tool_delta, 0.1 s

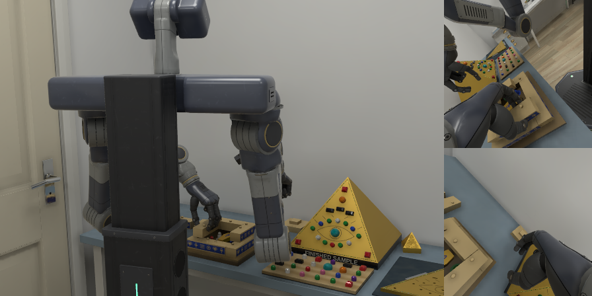R 155 492 1635, 0 100 0, 31 0 95, 42, tips 15 18 124, 24 75 125, 6 75 125, -10 41 66, -22 39 59. L -65 544 1617, 0 100 0, -85 0 53, 29, tips 16 -24 124, 23 -69 126, 5 -68 125, -10 -43 56, -22 -42 51. Base. Camera 1423, 0 18 98, 100 2 0

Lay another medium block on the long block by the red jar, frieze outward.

R500500500500500500501t500499500i500500500m500501500r500500500l500500500 L502500500500500500485t502475492i499512496m500513495r500500500l501500500
